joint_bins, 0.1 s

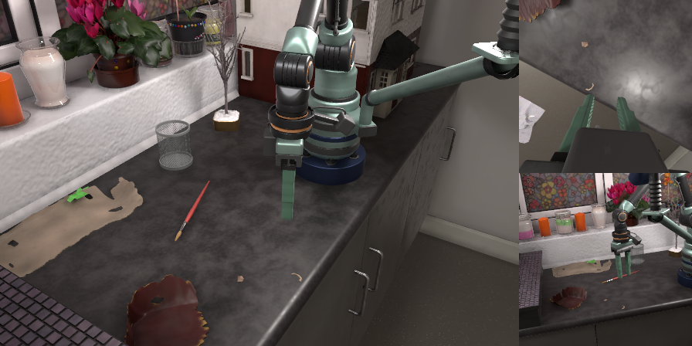R joints -58 13 118 50 77, 193 309 131, 0 0 -100, -33 -94 0, 32. Camera 380 912 584, -19 -83 -53, -98 22 0

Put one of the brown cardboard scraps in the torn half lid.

124 145 123 116 146 102
